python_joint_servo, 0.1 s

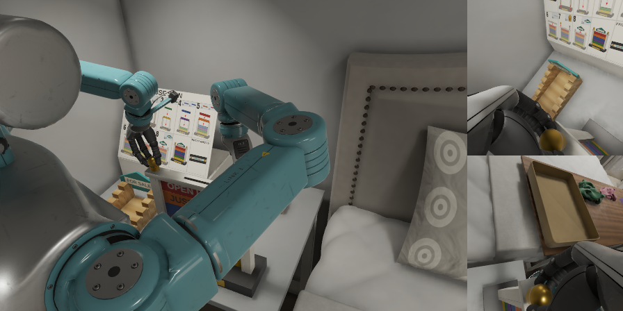R joints 101 9 -98 76 102 -101 -166, 476 -49 1080, 21 27 -94, -57 -75 -34, 25, tips 15 24 124, 24 63 125, 6 65 125. L joints 106 45 -104 116 91 -98 163, 410 217 1080, 2 -34 -94, 5 -94 34, 24, tips 15 -22 124, 24 -62 125, 6 -62 125. Torso joints 391. Base. Camera -51 -478 1613, 63 55 -55, 63 -78 -6
right.servo_j([1.755, 0.153, -1.717, 1.330, 1.781, -1.761, -2.896])
right.gripper.move(0.025)
right.move_thumb(0.015, 0.024, 0.124)
right.move_index(0.024, 0.063, 0.125)
right.move_middle(0.006, 0.065, 0.125)
left.servo_j([1.858, 0.784, -1.809, 2.028, 1.584, -1.712, 2.839])
left.gripper.move(0.024)
left.move_thumb(0.015, -0.022, 0.124)
left.move_index(0.024, -0.062, 0.125)
left.move_middle(0.006, -0.062, 0.125)
torso.move(0.391)
base.move(0.000, 0.000, 0.000)

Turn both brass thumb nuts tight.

right.servo_j([1.739, 0.154, -1.697, 1.299, 1.822, -1.753, -2.705])
right.gripper.move(0.010)
right.move_thumb(0.016, 0.033, 0.123)
right.move_index(0.023, 0.058, 0.124)
right.move_middle(0.006, 0.060, 0.124)
left.servo_j([1.857, 0.802, -1.806, 2.053, 1.525, -1.692, 2.638])
left.gripper.move(0.009)
left.move_thumb(0.016, -0.041, 0.119)
left.move_index(0.023, -0.053, 0.122)
left.move_middle(0.005, -0.054, 0.121)
